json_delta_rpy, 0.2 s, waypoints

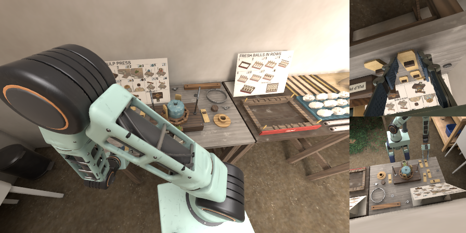R 337 320 25, 69 -7 -72, 10 99 0, 46. Base. Camera -5 121 669, 62 -12 -78, -19 -98 0

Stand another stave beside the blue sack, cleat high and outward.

{"arm": {"position": {"x": 0.4, "y": -0.2, "z": 0.1}, "grip": 0.20}}
